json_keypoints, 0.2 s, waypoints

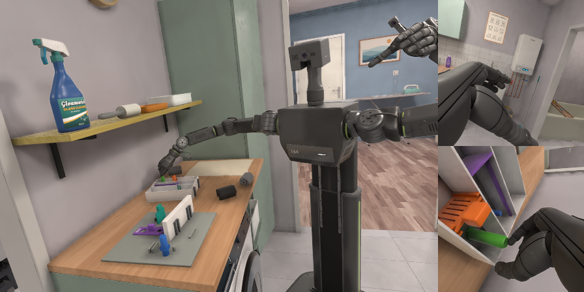R 386 -728 89, 19 -61 -77, 90 43 -11, 18, tips 12 18 105, 12 60 105, 6 37 61, -8 34 55, -18 33 50. L 411 330 543, 74 -54 -40, -67 -66 -34, 81, tips 13 10 103, 18 -89 104, 3 -89 105, -11 -90 102, -24 -88 86. Base. Camera 1039 483 521, -65 -72 -23, -72 69 -12
{"right": {"points": [363.1, -654.5, 180.9, 369.3, -735.6, 90.7, 403.2, -719.4, 86.4], "thumb": [12.3, 18.4, 104.5], "index": [11.7, 60.2, 105.3], "middle": [5.6, 37.5, 61.1], "ring": [-8.0, 34.5, 54.8], "little": [-18.0, 32.5, 49.9]}, "left": {"points": [322.6, 394.2, 591.4, 377.9, 296.4, 525.7, 445.0, 363.0, 560.2], "thumb": [12.7, 10.3, 103.3], "index": [17.8, -89.0, 104.3], "middle": [3.3, -89.5, 105.3], "ring": [-10.6, -90.1, 102.1], "little": [-23.7, -87.9, 85.8]}, "base": [0.0, 0.0, 0.000]}

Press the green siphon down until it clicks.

{"right": {"points": [360.7, -653.7, 160.9, 365.9, -734.4, 70.4, 399.1, -718.5, 65.7], "thumb": [12.2, 18.7, 104.5], "index": [12.0, 60.0, 105.3], "middle": [5.6, 36.5, 62.0], "ring": [-8.0, 33.5, 55.6], "little": [-17.9, 32.6, 49.6]}, "left": {"points": [321.8, 395.6, 591.1, 377.1, 297.8, 525.4, 444.2, 364.3, 559.9]}, "base": [-0.3, 0.1, 0.000]}
